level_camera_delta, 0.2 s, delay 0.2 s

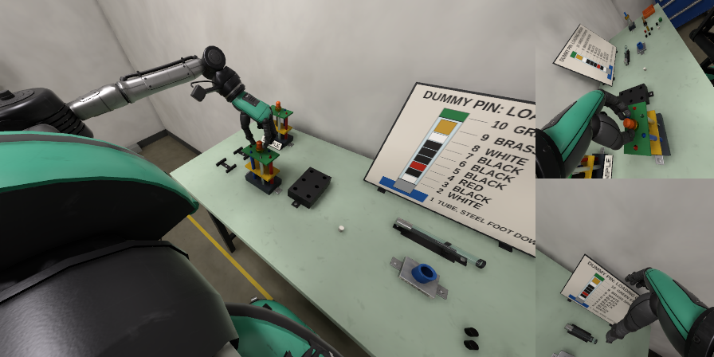R 398 24 275, 0 100 0, 62 0 78, 96, tips 15 -12 123, 21 106 124, 4 106 125, -13 107 122, -28 104 102. L -42 312 439, 1 100 0, -94 1 33, 25, tips 15 -27 124, 24 -67 126, 7 -67 126, -10 -41 64, -22 -39 57. Base. Head 39 43. Camera 1338, -4 73 68, 100 5 0

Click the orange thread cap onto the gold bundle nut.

R500500500 L499486500500500500515t500510500i500490499m499491499r500500502l501500503
